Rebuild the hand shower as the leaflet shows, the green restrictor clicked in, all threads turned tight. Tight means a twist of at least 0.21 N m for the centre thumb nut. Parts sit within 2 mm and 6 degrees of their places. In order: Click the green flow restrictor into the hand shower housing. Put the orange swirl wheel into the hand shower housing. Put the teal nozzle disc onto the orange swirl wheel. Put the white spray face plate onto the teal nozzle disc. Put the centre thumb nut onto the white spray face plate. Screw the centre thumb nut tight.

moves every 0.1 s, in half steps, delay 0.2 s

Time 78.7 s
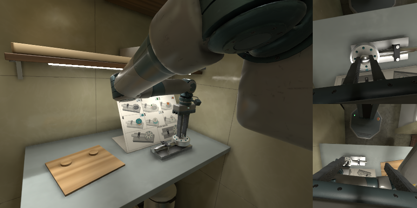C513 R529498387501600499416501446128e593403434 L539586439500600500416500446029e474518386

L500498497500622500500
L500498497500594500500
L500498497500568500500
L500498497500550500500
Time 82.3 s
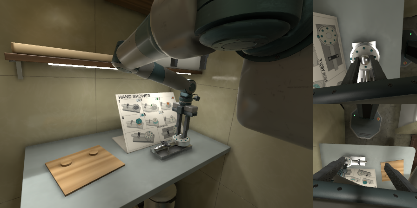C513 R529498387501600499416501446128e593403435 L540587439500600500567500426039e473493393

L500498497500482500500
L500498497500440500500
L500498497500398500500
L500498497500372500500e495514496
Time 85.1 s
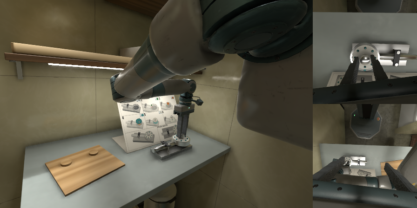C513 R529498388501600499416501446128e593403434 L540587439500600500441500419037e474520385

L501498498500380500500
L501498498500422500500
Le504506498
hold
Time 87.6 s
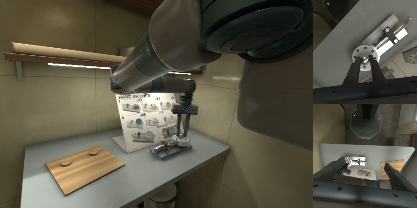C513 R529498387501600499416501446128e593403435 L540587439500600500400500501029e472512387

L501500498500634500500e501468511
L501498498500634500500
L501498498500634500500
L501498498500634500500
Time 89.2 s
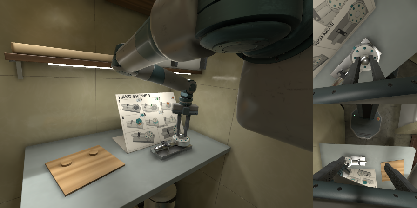C513 R529498388501600499416501446128e593403434 L540587439500600500600500492029e473495392

L500498497500576500500
hold
L500498497500510500500
hold
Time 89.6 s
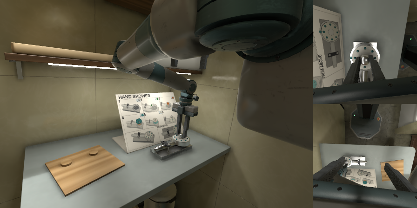C513 R529498388501600499416501446128e593403434 L540587439500600500572500430029e473493393

hold
L500498497500500500510
L500498497500500500508
hold
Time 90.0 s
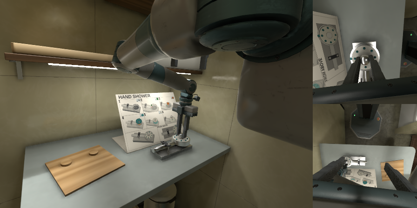C513 R529498388501600499416501446128e593403434 L540587439500600500568500427029e473493393

L501498498
L501498498500482500500
L501498498500440500500
L501498498500398500500e497508497
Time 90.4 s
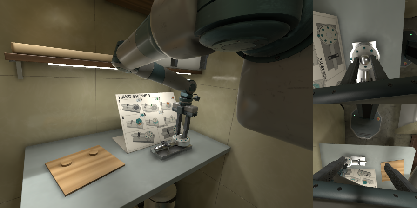C513 R529498387501600499416501446128e593403434 L539587439500600500568500427037e473493393

L501498498500374500500
L501498498500366500500
L501498498500364500500
L500500497500362500500
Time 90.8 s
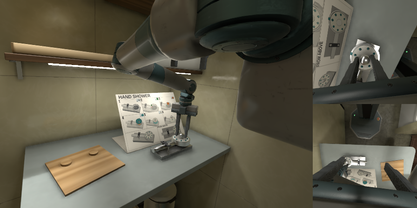C513 R529498388501600499416501446128e593403434 L539587439500600500594500467037e473494393

L500498497502362501500e495516493
L500498497502364501500
L500498497502364501500
L500500497500364500500
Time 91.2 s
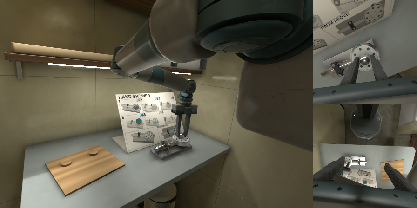C513 R529498388501600499416501446128e593403434 L540587439500600500588500547037e472498392

L501498498500364500500e500524494
L500500497500364500500
L501498498500364500500
L500498497500362500500
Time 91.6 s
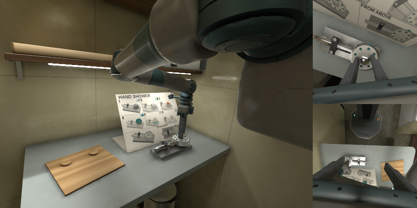C513 R529498388501600499416501446128e593403434 L539587439500600500526500596037e472501391

L501498498500362500500e502526494
L501498498500362500500
L501498498500364500500
L501500498500364500500
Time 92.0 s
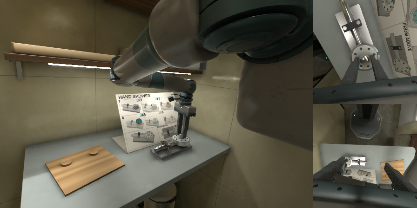C513 R529498388501600499416501446128e593403434 L539587439500600500447500585037e472506389

L500498497500364500500e505532491
L501500496500364500500
L500498497500364500500
L500500497500364500500e508534491
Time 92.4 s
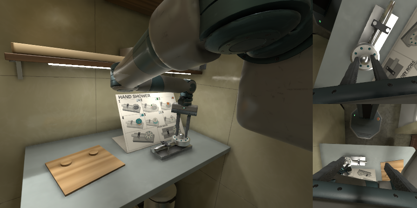C513 R529498388501600499416501446128e593403434 L540587439500600500402500519037e472511388

L501498498500362500500
L501498498500362500500
L501498498500364500500
L501498498500364500500e512538489
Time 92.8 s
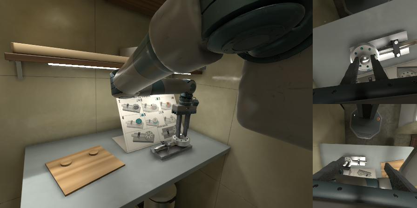C513 R529498387501600499416501446128e593403434 L539587439500600500419500441037e473517386

L500498497502364501500
L500498497502380501500
L503500497500422500500
hold
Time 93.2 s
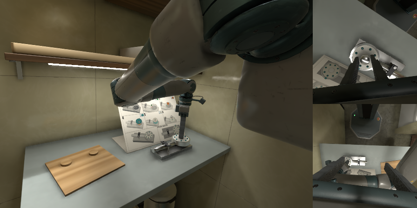C513 R529498387501600499416501446128e593403434 L539587439500600500488500401037e475524384

L501498498
hold
hold
L500498497502500501463
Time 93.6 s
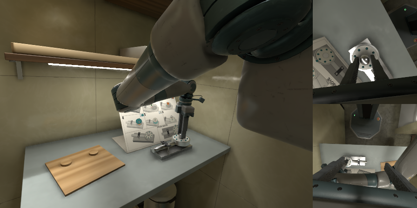C513 R529498387501600499416501446128e593403434 L540587439500600500522500403037e477528383

hold
hold
hold
L500498497500506500500
L500500497500520500500
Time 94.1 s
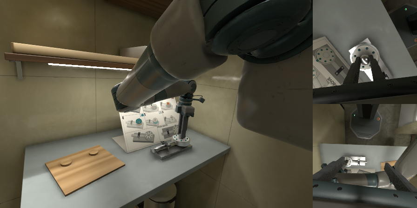C513 R529498388501600499416501446128e593403434 L540587439500600500522500403029e477528383

L500500497500546500500
L500500497500582500500e491470511
L500500497500610500500
L500500497499628502500
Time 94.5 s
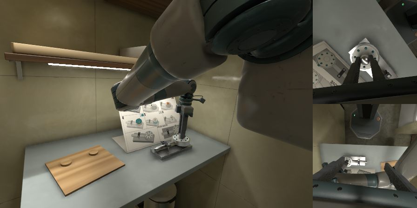C513 R529498387501600499416501446128e593403434 L540587439500600500506500400029e476527383

L500500497499632502500
L500500497499634502500e491456516
L500500497499632502500
L500500497500634500500
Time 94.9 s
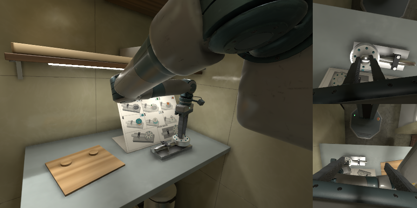C513 R529498387501600499416501446128e593403435 L540587439500600500437500423029e474520385

L500500497500634500500
L501500498500634500500
L501500498500634500500e500464513
L501500498500634500500
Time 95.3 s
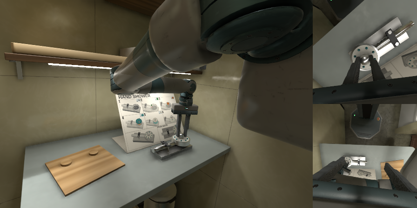C513 R529498388501600499416501446128e593403434 L540587439500600500400500492029e472513387

L501500498500634500500
L501500498500632500500
L501500498500632500500
L501500498500634500500e502472510
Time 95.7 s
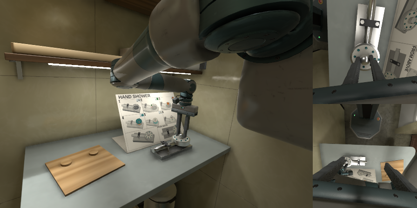C513 R529498387501600499416501446128e593403434 L540587439500600500425500566029e472508389

L501500498500634500500
L501500498500634500500
L501500498500634500500
L501500498500634500500e500476506
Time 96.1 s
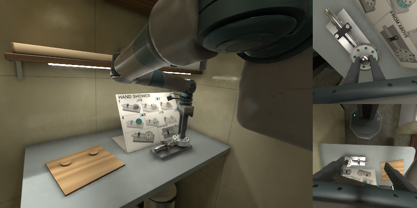C513 R529498387501600499416501446128e593403434 L539587439500600500495500600029e472503390

L501500498500634500500
L501500498500634500500
L501500498500634500500
L500498497500634500500
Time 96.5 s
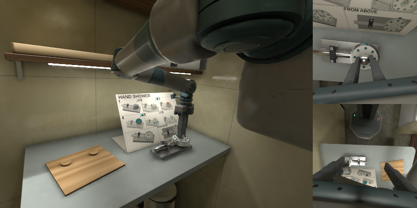C513 R529498387501600499416501446128e593403434 L539587439500600500569500573029e473499392

L500498497500634500500e502480504
L500498497500634500500
L500498497500634500500
L500498497500634500500
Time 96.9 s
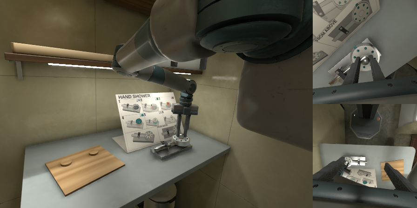C513 R529498388501600499416501446128e593403434 L540587439500600500600500501029e473496392

L500498497500616500500e505490504
L500498497500576500500
hold
hold
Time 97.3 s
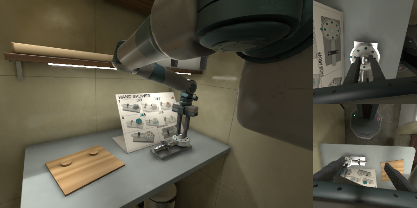C513 R529498388501600499416501446128e593403434 L540587439500600500574500433029e473493393

hold
hold
L500498497500500500510
L500498497500500500508
hold
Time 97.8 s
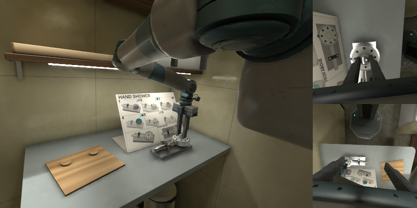C513 R529498388501600499416501446128e593403435 L540587439500600500568501427029e474492393

hold
L501498498500482500500
L501498498500442500500
L501498498500400500500e497508497
L501500498500374500500
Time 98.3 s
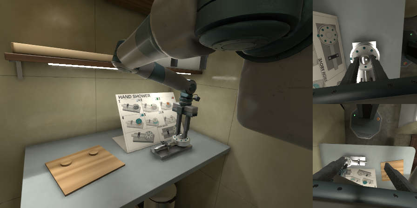C513 R529498387501600499416501446128e593403434 L539587439500600500569500428037e474492393

L501498498500364500500
L501498498500362500500
L500498497502364501500
L500500497502364501500e497516495
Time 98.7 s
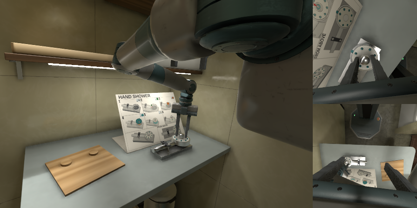C513 R529498388501600499416501446128e593403434 L540587439500600500599500486037e473494393

L500498497502364501500
L501498498500364500500
L500498497500364500500
L501498498500364500500
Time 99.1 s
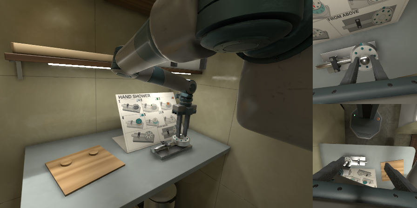C513 R529498388501600499416501446128e593403434 L539587439500600500578500563037e473497392

L500500497500362500500e500522494
L501500498500362500500
L500498497502364501500
L503498497500364500500
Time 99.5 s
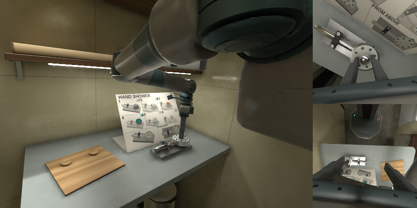C513 R529498388501600499416501446128e593403434 L540587439500600500507500600037e472502391

L501498498500364500500
L501498498500364500500e505530494
L500500497500380500500
L500498497500422500500
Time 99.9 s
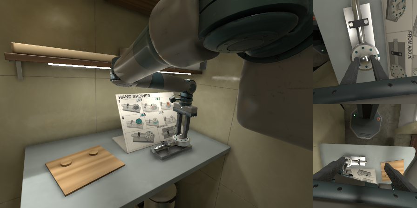C513 R529498388501600499416501446128e593403434 L540587439500600500432500573037e472507389

L500500497500464500500
L501498498
hold
hold
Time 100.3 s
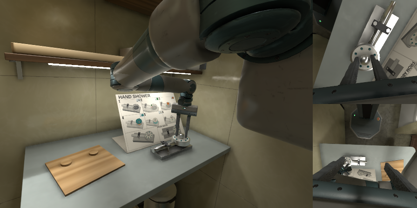C513 R529498388501600499416501446128e593403434 L539587439500600500404500527037e472510388

L500498497500502500463
hold
L500498497500500500500
hold
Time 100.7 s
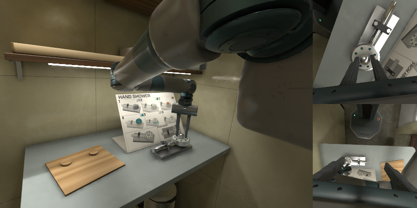C513 R529498388501600499416501446128e593403434 L540587439500600500404500527029e472510388

L501498498500506500500
L501498498500520500500
L501498498500546500500
L501498498500580500500e499478507
L501498498500608500500
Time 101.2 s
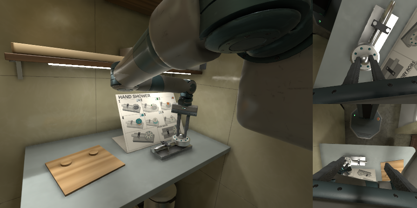C513 R529498387501600499416501446128e593403434 L540587439500600500405500531029e472510388

L501498498500624500500
L500498497500630500500
L500498497500632500500
L500498497500632500500e499470507
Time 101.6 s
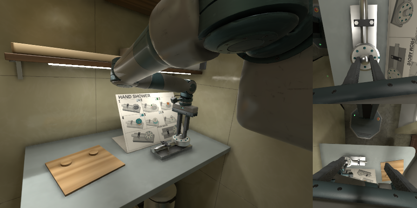C513 R529498387501600499416501446128e593403434 L540587439500600500436500577029e472506389

L500498497500632500500
L501498498500632500500
L501498498500632500500
L501498498500630500500
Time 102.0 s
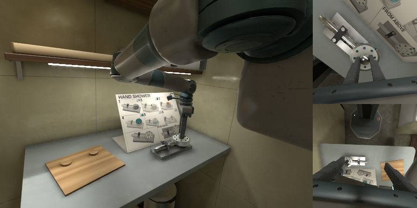C513 R529498388501600499416501446128e593403434 L540587439500600500509500600029e472501391

L500498497500630500500e506482508
L500498497500620500500
L500498497500594500500
L500498497500568500500
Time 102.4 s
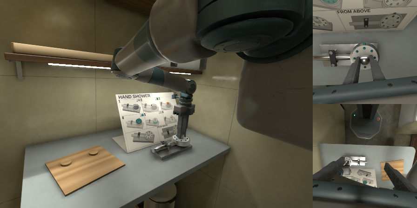C513 R529498387501600499416501446128e593403434 L540587439500600500577500564029e473498392

L500498497500498500500
hold
hold
hold
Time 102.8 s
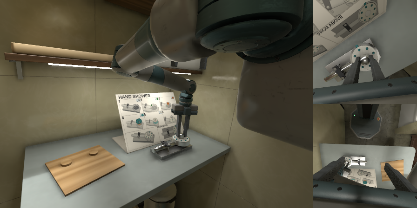C513 R529498388501600499416501446128e593403434 L540587439500600500596500526029e473496392

hold
L500498500500510500500
L500498500500524500500
L500498500500536500500
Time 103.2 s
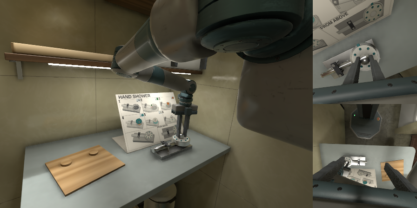C513 R529498388501600499416501446128e593403434 L540587439500600500593500536029e473497392

L500498500502540501500
L500498500502530501500
hold
hold
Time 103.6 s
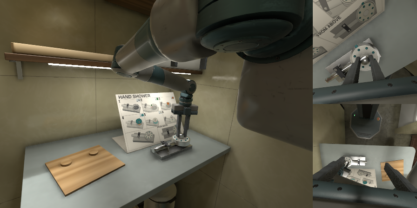C513 R529498387501600499416501446128e593403434 L540587439500600500598500519029e473497392

hold
L500498497500502500535
hold
hold
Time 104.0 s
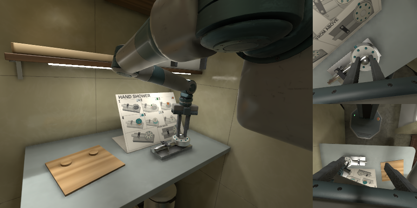C513 R529498387501600499416501446128e593403434 L540587439500600500599500515029e473496392

hold
L501494498
L501476498
L501454496e490468499
L498428480e480450496
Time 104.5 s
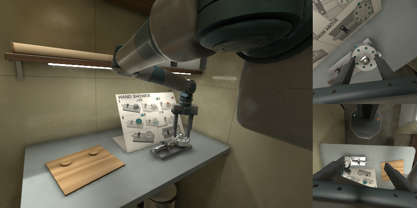C513 R529498388501600499416501446128e593403434 L539587439500600500599500514064e473496392

L494414461e468442488
L490412447e459446480
L488420440500500500500e459450478
L489438448
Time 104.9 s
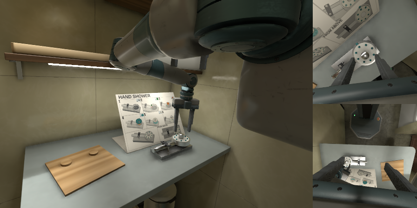C513 R529498388501600499416501446128e593403434 L539577436500600500599500514064e470489392

L493456459
L497476476
L499488489
hold
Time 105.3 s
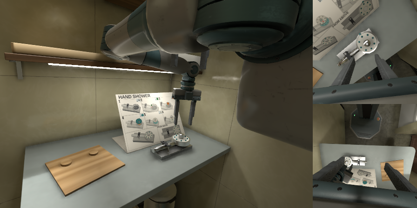C513 R529498387501600499416501446128e593403434 L537565428500600501599500514064e464481388

hold
hold
hold
hold
